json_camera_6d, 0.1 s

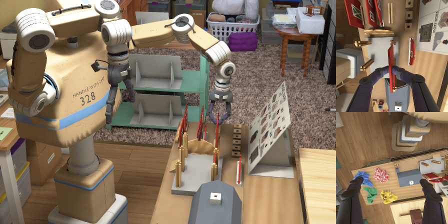R -140 -11 1426, 1 89 46, 40 -43 81, 126, tips 0 -74 146, 0 74 147. L 205 38 1935, -5 88 47, 99 12 -11, 0, tips 0 6 145, 0 -9 146. Base. Camera 1181, -1 -89 -46
{"right": {"position": [-0.140, -0.011, 1.426], "rotation": [-0.915, -0.176, 0.363, 0.403, -0.428, 0.809], "gripper": 0.126, "thumb": [0.000, -0.074, 0.146], "index": [0.000, 0.074, 0.147]}, "left": {"position": [0.205, 0.038, 1.935], "rotation": [0.154, -0.458, 0.875, 0.987, 0.118, -0.112], "gripper": 0.000, "thumb": [0.000, 0.006, 0.145], "index": [0.000, -0.009, 0.146]}, "base": [0.000, 0.000, 0.000]}

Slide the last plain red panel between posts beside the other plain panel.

{"right": {"position": [-0.140, -0.011, 1.426], "rotation": [-0.915, -0.175, 0.363, 0.403, -0.428, 0.809], "gripper": 0.126, "thumb": [0.000, -0.074, 0.146], "index": [0.000, 0.074, 0.147]}, "left": {"position": [0.205, 0.044, 1.939], "rotation": [0.154, -0.457, 0.876, 0.987, 0.117, -0.112], "gripper": 0.000, "thumb": [0.000, -0.015, 0.132], "index": [0.000, 0.024, 0.125]}, "base": [0.000, 0.000, 0.000]}
